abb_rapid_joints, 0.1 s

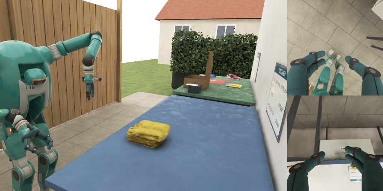R joints 30 57 -63 121 -15 -64 -3, 449 -215 774, 82 4 -57, -5 100 -1, 51, tips 0 -35 145, 12 33 146, -12 33 147. L joints 119 68 -117 123 -81 58 10, 383 204 933, 1 1 -100, 50 -86 -1, 49, tips 0 34 145, 12 -33 146, -12 -33 146. Torso joints 477. Base. Camera 1237 -778 1290, -41 88 -26, 90 43 4
T_ROB_R: MoveAbsJ [30.3,56.8,-63.2,121.4,-15.2,-64.0,-3.2], vmax, fine, tool0;
T_ROB_R: g_MoveTo 50.6;
T_ROB_R: Set_thumb [0.0,-34.6,145.2];
T_ROB_R: Set_index [11.5,32.7,146.1];
T_ROB_R: Set_middle [-11.5,33.4,146.7];
T_ROB_L: MoveAbsJ [118.7,67.8,-117.0,122.7,-80.6,58.1,9.7], vmax, fine, tool0;
T_ROB_L: g_MoveTo 49.5;
T_ROB_L: Set_thumb [0.0,33.8,145.3];
T_ROB_L: Set_index [11.5,-32.9,146.4];
T_ROB_L: Set_middle [-11.5,-32.7,146.4];
Set_torso [477.0];
Set_base [0.0,0.0,0.0];

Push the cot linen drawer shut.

Stop;
